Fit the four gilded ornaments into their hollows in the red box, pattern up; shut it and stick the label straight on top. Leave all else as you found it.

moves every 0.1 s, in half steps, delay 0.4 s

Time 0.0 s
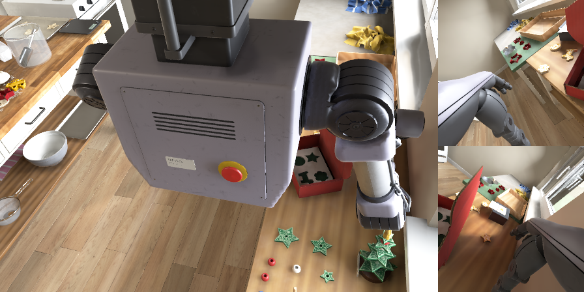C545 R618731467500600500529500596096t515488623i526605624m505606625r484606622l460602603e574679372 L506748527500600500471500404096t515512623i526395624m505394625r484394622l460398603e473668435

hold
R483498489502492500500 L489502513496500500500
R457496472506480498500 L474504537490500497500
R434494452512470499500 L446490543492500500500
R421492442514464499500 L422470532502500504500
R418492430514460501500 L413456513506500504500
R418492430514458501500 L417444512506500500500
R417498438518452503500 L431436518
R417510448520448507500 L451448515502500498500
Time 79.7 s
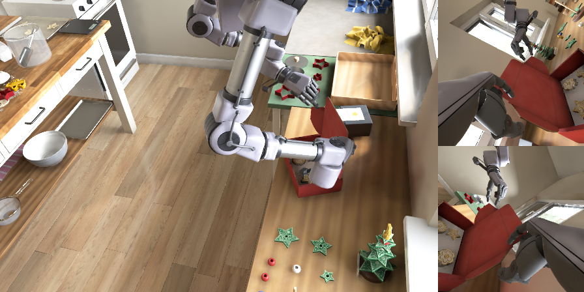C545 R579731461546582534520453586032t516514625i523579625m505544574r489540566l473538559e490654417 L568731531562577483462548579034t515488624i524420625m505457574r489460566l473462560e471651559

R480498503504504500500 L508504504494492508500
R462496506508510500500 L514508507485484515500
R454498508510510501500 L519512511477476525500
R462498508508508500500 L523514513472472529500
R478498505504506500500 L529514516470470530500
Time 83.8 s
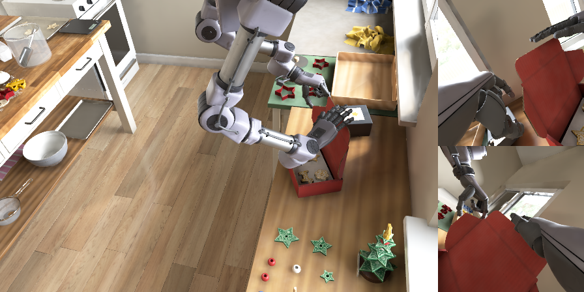C545 R578733486559571538548431555030t555604574i530643597m505654602r480645597l456622585e486655439 L579738537534588468415544529035t515488624i524420626m505457574r489460566l473462560e479656556

R470508494502500496500l500499501
R468506496502500496500l500499501
R468508496500500496500m500499501
R468512494500500496500
R470516496500500496500
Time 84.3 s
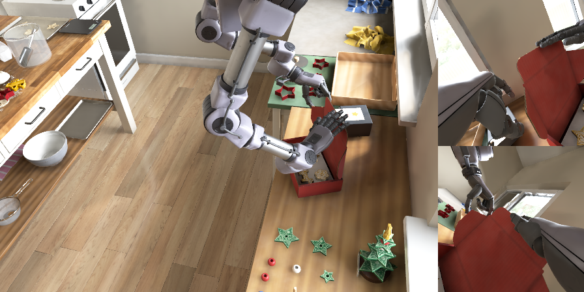C545 R574738485559570539546430555030t555604574i530643597m505654601r480645597l456622584e489657437 L579738537534588468415544529035t515488624i524420626m505457574r489460566l473462560e479656556

R472522497r500499501l501498504
R478532497m500498502
R482544497500500506500m500497503r500498503l501497504
R484550497499500516500l501495507
R482552497499500526500m500497504
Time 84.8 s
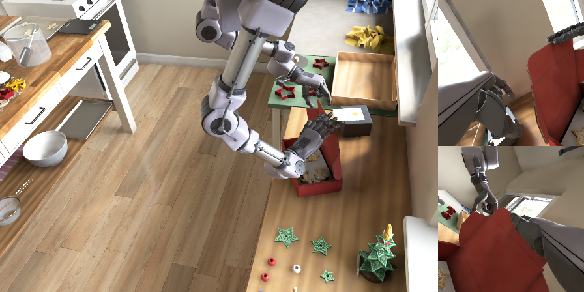C545 R567739484563567539542428555030t555604574i530643597m505655600r480646596l455623583e488656435 L579738537534588468415544529035t515488624i524420626m505457574r489460566l473462560e479656556

R484542499498500532500m500497504l501495507
R482534499496498538500m500497504
R484524499496498542500m500499501l501496505
R490516499496500540500l501495506
R498514500494502536500l501496505
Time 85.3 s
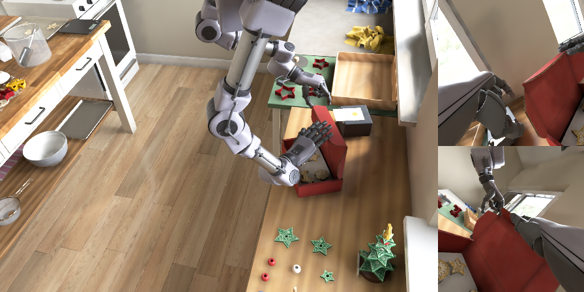C545 R562748484558571539548431555030t555604574i530643597m505654601r480646596l455624583e492658435 L579738537534588468415544529035t515488624i524420626m505457574r489460566l473462560e479656556

R506514500494502530500m500501500r500498502l501497504
R512516501497500520500l501496504
R512516501r501496505l501498502
R490510497r501494506
R462502494r501493507l500498501
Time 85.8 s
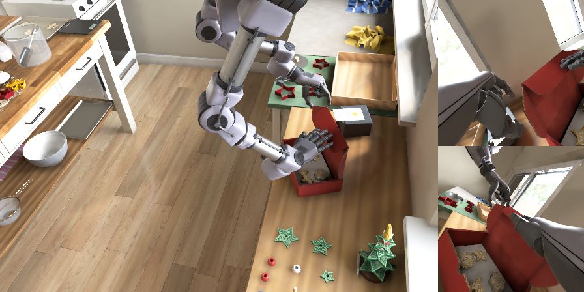C545 R558753483533588536566452557030t555604574i530643597m505653602r480648594l456621587e486655440 L579738537534588468415544529035t515488624i524420626m505457574r489460566l473462560e479656556

R438498491r501493507
R434492491r501494506l499503496
R434488493r501494506
R444486495r500501499
R468490496r499505496l500502499
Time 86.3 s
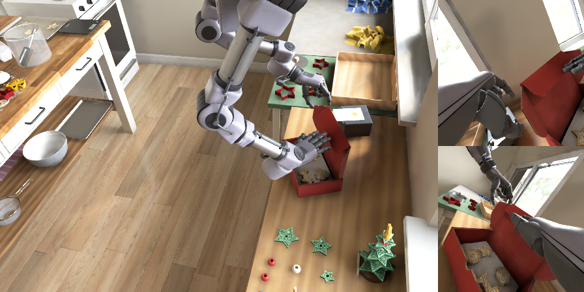C545 R555754483529589536568454558030t555604574i530643597m505654602r480644597l457618590e485655440 L579738537534588468415544529035t515488624i524420626m505457574r489460566l473462560e479656556

R488496497r499505495
R500500500
Rr500501499
hold
hold
